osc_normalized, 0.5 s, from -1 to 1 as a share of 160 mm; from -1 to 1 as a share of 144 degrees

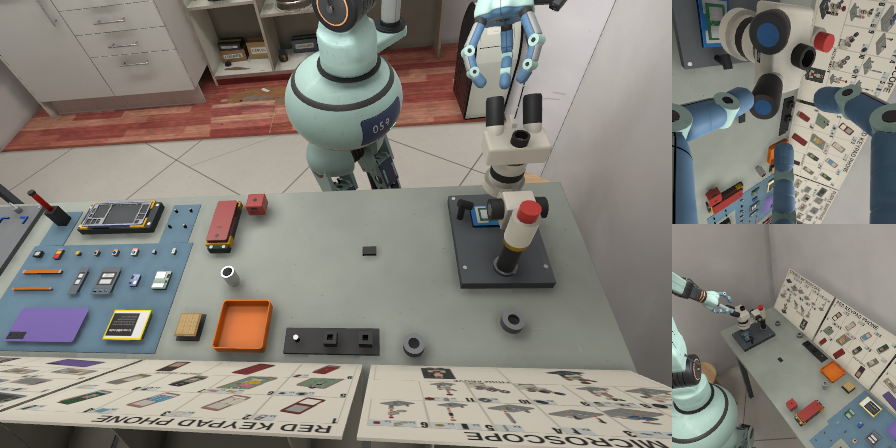R 408 -36 1129, 47 -48 -74, 21 -76 62, 53, tips 0 -35 146, 30 17 147, -30 17 146. Base. Camera 682 -597 1514, -52 33 -79, 67 74 -13

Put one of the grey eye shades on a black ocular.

[0.494, -0.443, -0.082, 0.150, -0.013, -0.173, 0.25, 0.000, 0.000, 0.000, 0.000, 0.000, 0.000, 0.000, 0.000, 0.000, 0.000, 0.000, 0.000]
